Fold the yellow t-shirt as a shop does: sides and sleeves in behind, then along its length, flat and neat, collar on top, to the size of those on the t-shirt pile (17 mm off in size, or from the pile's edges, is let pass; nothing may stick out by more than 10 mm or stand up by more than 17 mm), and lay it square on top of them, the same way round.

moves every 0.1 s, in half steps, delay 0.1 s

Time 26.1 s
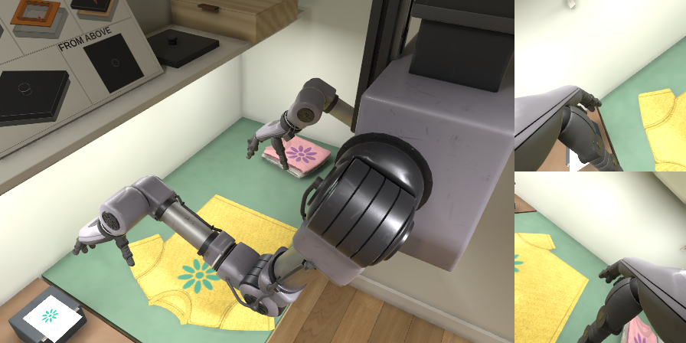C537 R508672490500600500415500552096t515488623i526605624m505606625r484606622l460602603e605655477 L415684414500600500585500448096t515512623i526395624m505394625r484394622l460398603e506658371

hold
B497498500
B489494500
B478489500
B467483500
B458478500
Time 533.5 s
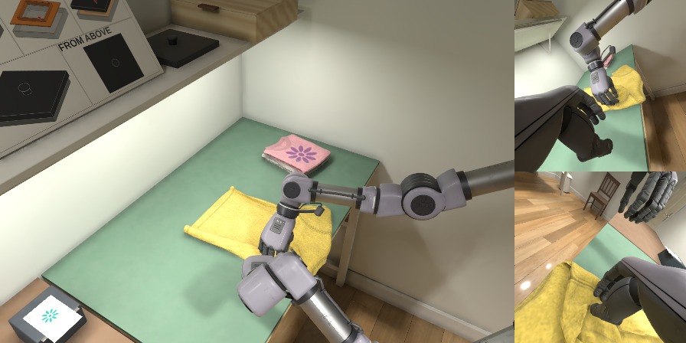C537 R518728446504600506446507416011t515534625i522560625m505560625r488561621l469562609e599661438 L506701401500598517498517402034t515478624i523429625m505428625r487428622l467428610e568691337

R503500505498500501500t500499500i500502500m500502500r500501500l500501500
R505500506t500496500i500504500m500504500r500504500l499503500
R505500506498500501500t500499500i500501500m500501500r500501500l500501500
R503500505t500495500i500504500m500504500r500504500l499504500
R505502506t500499500i500501500m500501500r500501500l500501500
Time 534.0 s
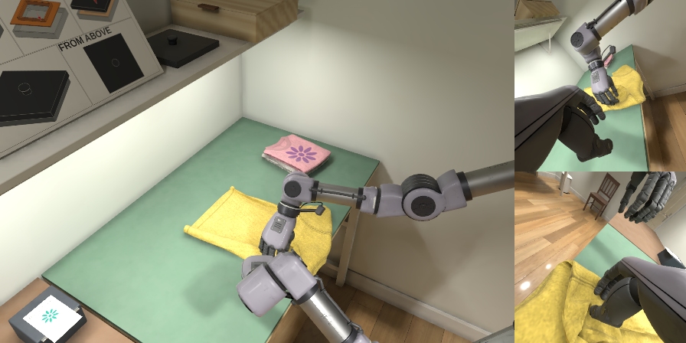C537 R519728447503600505446505416019t515530625i522564625m505564625r488564621l468565609e600662438 L506701401500598517498517402034t515478624i523429625m505428625r487428622l467428610e568691337

R505500506498500501500t500495500i500504500m500504500r500504500l499504500
R505500506t500499500i500501500m500501500r500501500l500501500
R502500507t500496500i500504500m500504500r500504500l499504500
R502500507t500499500i500501500m500501500r500501500l500501500
R503500505t500496500i500504500m500504500r500504500l499504500
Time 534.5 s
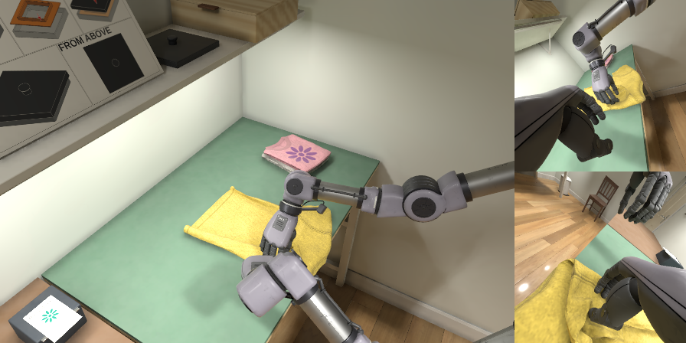C537 R520728448502600503446504416026t515526625i522567625m505567625r487568621l467568609e601663439 L506701401500598517498517402034t515478624i523429625m505428625r487428622l467428610e568691337

R505502504t500499500i500501500m500501500r500501500l500501500
R503500505t500496500i500504500m500504500r500504500l499504500
R503500505t500499500i500501500m500501500r500501500l500501500
R503500505498500501500t500495500i500504500m500504500r500504500l499504500
R505500506t500498500i500501500m500501500r500501500l500501500
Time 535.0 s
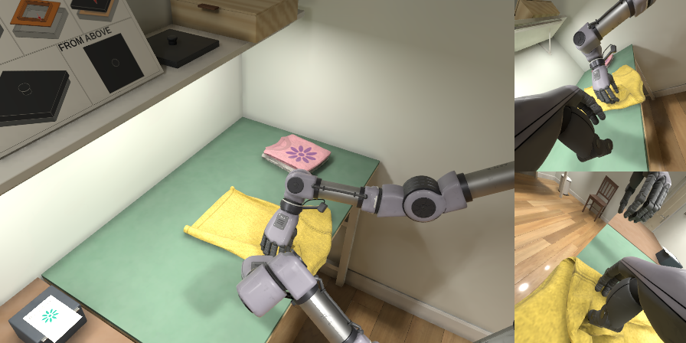C537 R520728450502600503446504416034t515523624i523572625m505572625r487572621l467572610e601664439 L506701401500598517498517402034t515478624i523429625m505428625r487428622l467428610e568691337

R505500506t500495500i500504500m500504500r500504500l499504500
R503500505t500499500i500501500m500501500r500501500l500501500
R503500505t500496500i500504500m500504500r500504500l499504500
R505500506t500499500i500501500m500501500r500501500l500501500
R505502506t500495500i500504500m500504500r500504500l499504500
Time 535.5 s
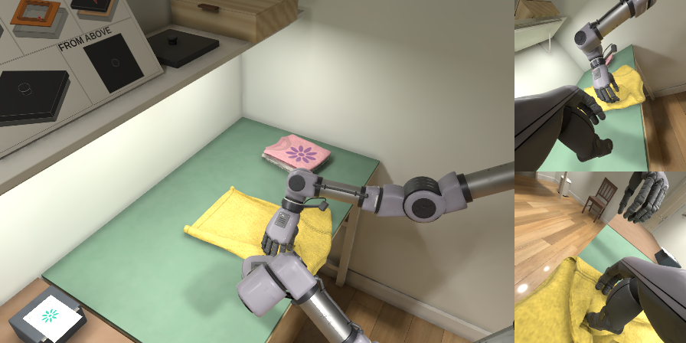C537 R521728451501600502446502416041t515519624i523575625m505575625r487575621l466576610e602665440 L506701401500598517498517402034t515478624i523429625m505428625r487428622l467428610e568691337

R505502506t500498500i500501500m500501500r500501500l500501500
R502500507t500495500i500504500m500504500r500504500l499504500
R502500507t501498500i500501500m500501500r500501500l500501500
R503500505t501494500i500504500m500504500r500504500l499504500
R505500506t501496500i500501500m500501500r500501500l500501500
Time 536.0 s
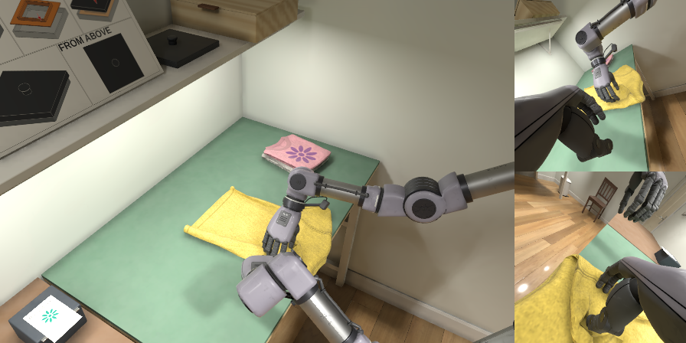C537 R522728453501600502446502416049t515515624i523579625m505579625r486579621l465580610e603666441 L506701401500598517498517402034t515478624i523429625m505428625r487428622l467428610e568691337

R505500506t500493500i500504500m500504500r500504500l499503500
R503500505t500496500i500501500m500501500r500501500l500501500
R503500505t500493500i500504500m500504500r500504500l499504500
R503500505t500495500i500501500m500502500r500502500l500501500
R505502506498500501500t500492499i500504500m500505500r500505500l499504500
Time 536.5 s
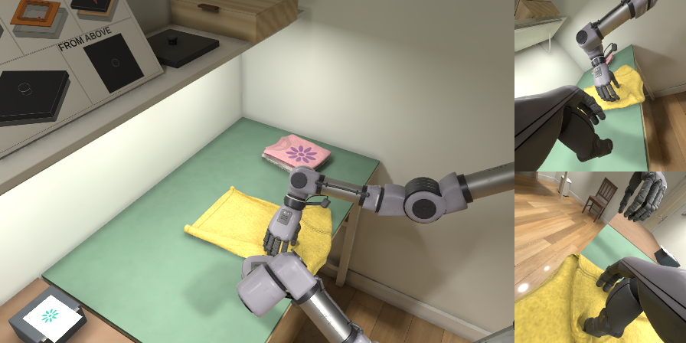C537 R523728454501600502446502416058t515510624i524582625m505582625r486583621l464584610e603667441 L506701401500598517498517402034t515478624i523429625m505428625r487428622l467428610e568691337

R505502504t500498500i500502500m500502500r500502500l500501500
R505500506500500500500t500496500i500505500m500505500r500505500l500502500
R503500505t500500501i500503500m500503500r500502500l500502500
R503500505t500498500i501506500m500506500r500505500l499505498
R503500505t500495500i501507500m500508500r499507500l499507498
